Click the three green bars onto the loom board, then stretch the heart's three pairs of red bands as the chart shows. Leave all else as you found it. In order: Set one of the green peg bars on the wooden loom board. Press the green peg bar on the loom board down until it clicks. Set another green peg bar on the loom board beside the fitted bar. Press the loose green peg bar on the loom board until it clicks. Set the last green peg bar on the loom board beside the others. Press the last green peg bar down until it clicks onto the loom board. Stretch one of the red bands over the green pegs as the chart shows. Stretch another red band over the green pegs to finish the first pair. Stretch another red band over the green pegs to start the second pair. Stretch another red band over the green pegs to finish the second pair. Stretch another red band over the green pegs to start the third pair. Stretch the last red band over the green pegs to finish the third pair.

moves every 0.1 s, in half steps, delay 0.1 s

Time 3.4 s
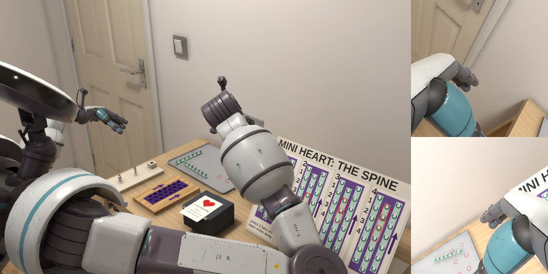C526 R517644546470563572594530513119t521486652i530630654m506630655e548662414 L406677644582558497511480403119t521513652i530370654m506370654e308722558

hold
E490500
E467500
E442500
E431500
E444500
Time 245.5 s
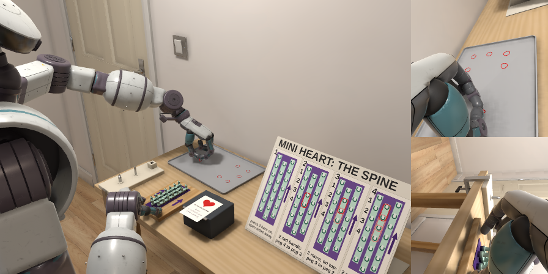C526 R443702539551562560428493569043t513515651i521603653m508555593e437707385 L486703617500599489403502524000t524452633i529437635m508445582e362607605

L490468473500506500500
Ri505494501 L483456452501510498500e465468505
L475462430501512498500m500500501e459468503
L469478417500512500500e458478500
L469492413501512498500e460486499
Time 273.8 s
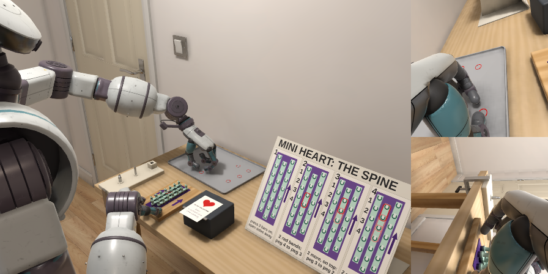C526 R443702539551562560428493569043t513515651i521603653m508555593e437707385 L487706601496599490408500540005t524460633i527423635m509446593e363612604

hold
hold
L505504516t500498500i500501500
Rt511502501 L509502529t500496500i500504500
Rt512503501 L507502522t500497500i500501500m500500499
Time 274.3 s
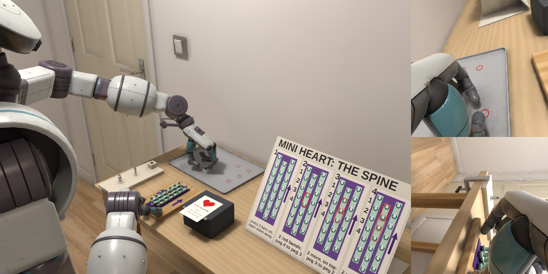C526 R443702539551562560428493569044t513515651i521603653m508555593e438707385 L487705602496599490408500540005t524460633i527423635m509446593e363612604

L504504508500502500500t500499500m499500500
Ri505495501 Lt500501500i500500501m499500500
Lt500500499i500502500m500500499
Lt500500501i500501500m501500500
Lt501500500
Rt512503502 L500504500t500500501i500501500m500500501
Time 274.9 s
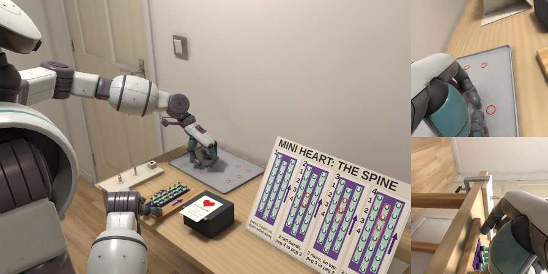C526 R443702539551562560428493569043t513515651i521603653m508555593e438707385 L488705605496599491409500541001t524458633i527426635m508446592e364612604

L500510487499500497500t500499499
L500518477498500495500t500498499i500502499m500500497
L500520483t500499500i500501500m500500501
L501514496t500499500i500501500m500500499
L502512501t500499500i500501500m500500498e504498499
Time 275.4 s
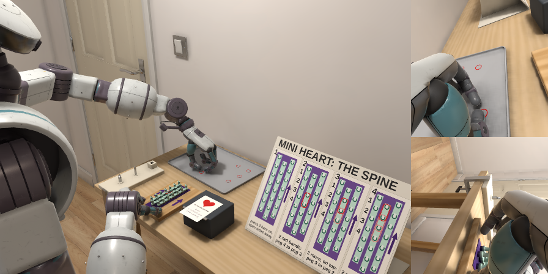C526 R443702539551562560428493569043t513516652i521603653m508555593e437707385 L488707601498599490409503541000t524456633i527427635m509446591e363614604

L501514503t500500501i500500501m500500501
Rt512502500 L501510503
Li500499500
hold
Rt512502501
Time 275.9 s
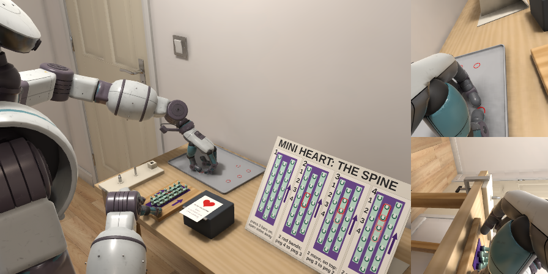C526 R443702539551562560428493569043t513515651i521603653m508555593e437706385 L488709601498599490409503541000t524456633i527427636m509446593e364614604

hold
Lt500501500
L501506503
hold
hold
L501506503
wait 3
Lt500500501i500501500
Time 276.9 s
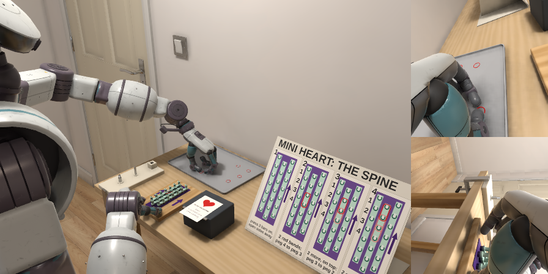C526 R443702539551562560428493569043t513515651i521603653m508555593e437706385 L488709601498599490409503541000t524456633i527427635m509446593e364614604

Lt500496500i500504500
Li500505500
Lt500496500i501505500
L504506501t500501500i501505500
Rt512502501 Li501505500
Li500505499
